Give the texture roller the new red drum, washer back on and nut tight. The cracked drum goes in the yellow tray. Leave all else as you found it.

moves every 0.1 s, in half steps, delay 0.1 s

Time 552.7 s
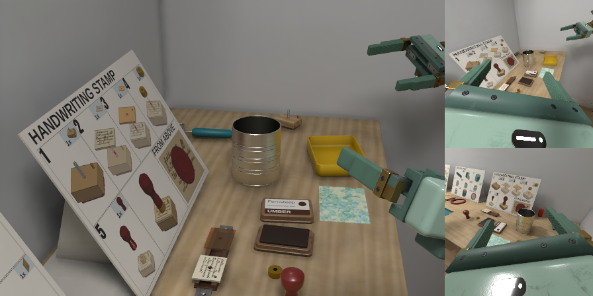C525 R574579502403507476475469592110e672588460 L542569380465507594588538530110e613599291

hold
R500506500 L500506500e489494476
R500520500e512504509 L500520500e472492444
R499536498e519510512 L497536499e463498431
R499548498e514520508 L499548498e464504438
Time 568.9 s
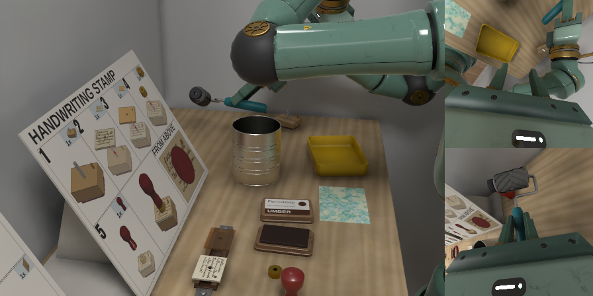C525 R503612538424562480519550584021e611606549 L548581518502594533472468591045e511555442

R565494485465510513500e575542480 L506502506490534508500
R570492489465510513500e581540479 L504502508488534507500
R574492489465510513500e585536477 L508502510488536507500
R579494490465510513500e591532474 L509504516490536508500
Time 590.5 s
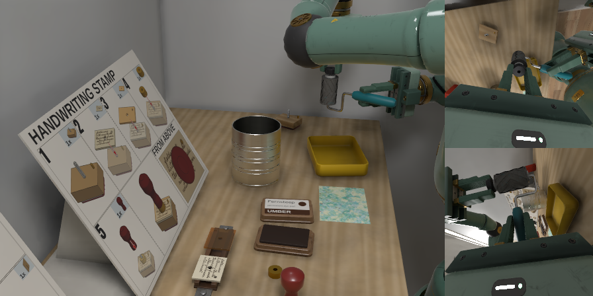C525 R574606534404500471500600500021e695610527 L558594546500600500585500448024e535560481

L500498500502388501500
L500498500500388500500
L500498500500388500500
L498496499502388501500
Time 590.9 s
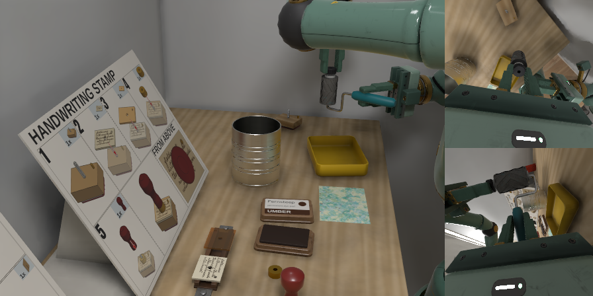C525 R573606534404500471500600500021e694610527 L558594546500600500594500535024e532552480

L498496499502388501500
L498498499500388500500
L500498500500390500500
L500496500499388502500
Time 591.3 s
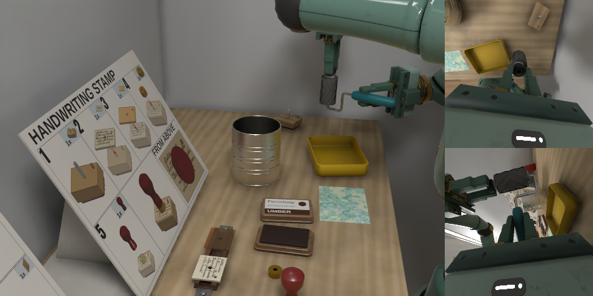C525 R573606534404500471500600500021e694610528 L558594546500600501546499589024e530544480

L498496499499388502500
L498496499500388500500
L498496499500388500500
L498496499500388500500
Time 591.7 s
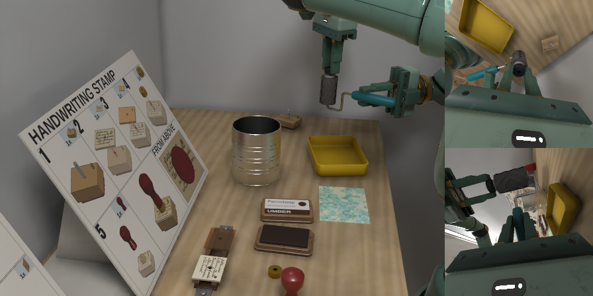C525 R573606534404500471500600500021e694610528 L558594546500600501455500589024e531535479

L500496500500388500500
L500496500500390500500
L500496500498388499500
L500496500498388499500
